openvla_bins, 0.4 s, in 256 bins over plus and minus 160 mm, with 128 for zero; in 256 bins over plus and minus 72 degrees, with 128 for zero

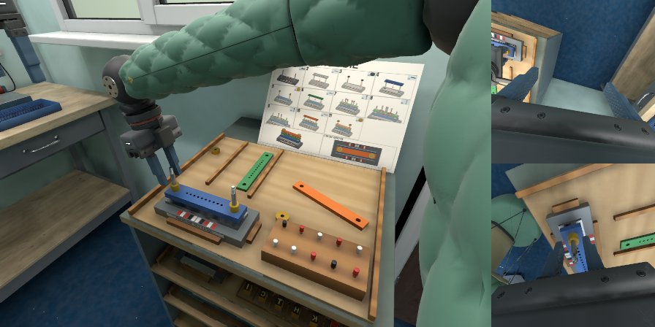R -171 25 555, 21 86 47, 50 -51 70, 32. L -427 -169 458, 3 83 56, -93 -19 32, 110. Base. Camera 431, -3 -83 -56

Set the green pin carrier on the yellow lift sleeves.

132 87 105 133 150 146 16 128 128 128 128 128 128 255 128 128 128
